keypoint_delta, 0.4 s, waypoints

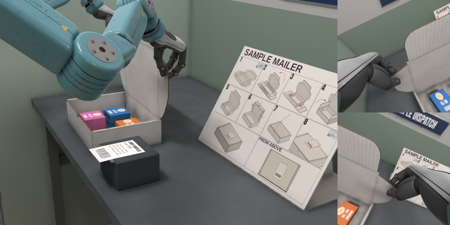R -6 310 1115, -13 94 31, 93 1 36, 0, tips 16 40 124, 27 51 124, 5 54 125. L -159 307 1436, 16 94 -29, -87 -1 -50, 0, tips 15 -38 124, 22 -50 125, 4 -52 125. Base. Camera 533, 0 36 93, 100 0 0

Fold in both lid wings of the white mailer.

R481501491523497522525497510t503528486i492487493m499489495 L481501492529497501527497517t503474488i497516492m501510495 B500500500
